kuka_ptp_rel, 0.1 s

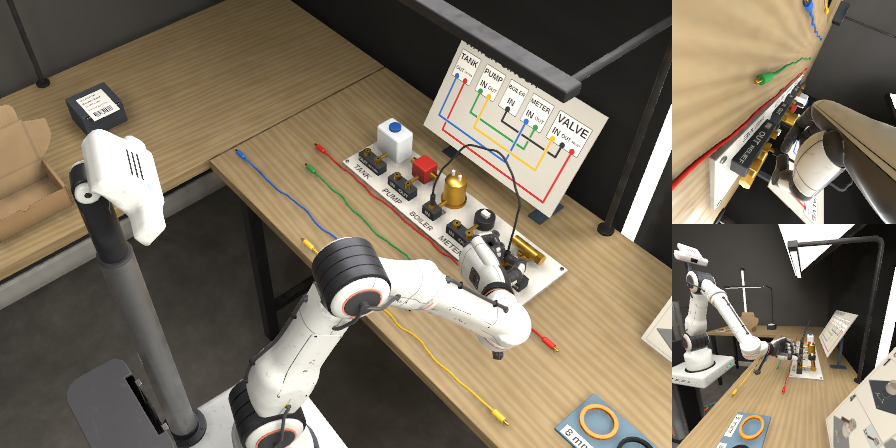R joints 16 21 118 -63 -74 -20, 708 49 79, 94 20 -29, -23 97 -8, 0, tips 25 50 155, 26 77 157, 9 64 88, -14 61 79, -31 60 72. Torso joints 429. Base. Camera -172 -608 1373, 36 55 -75, 81 -58 -3

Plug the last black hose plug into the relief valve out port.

PTP_REL {A1 0.01, A2 0.33, A3 0.04, A4 0.20, A5 -0.06, A6 -0.39}
GRIP(0.2)
